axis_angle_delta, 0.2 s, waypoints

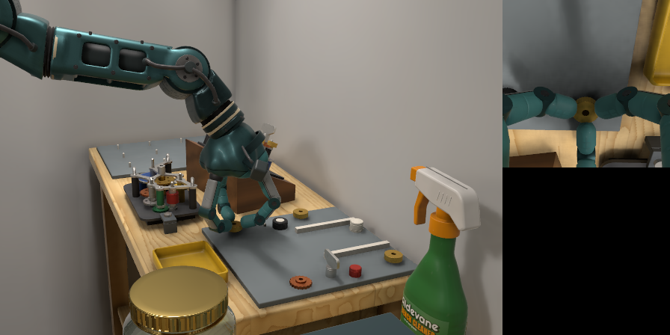R 439 73 19, 0 0 -100, -99 12 0, 19, tips 0 -19 136, 15 9 136, -15 9 136. Base. Camera 458 -701 379, 1 95 -32, 100 -1 1

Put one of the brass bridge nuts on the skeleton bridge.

position: -3.1 0.1 1.4; rotation: -0.05 -0.02 1.00 6.0; gripper: 0.5; thumb: 0.0 0.4 -0.2; index: -0.7 -0.4 -0.5; middle: 0.8 -0.4 -0.5
base: 0.0 0.0 0.0
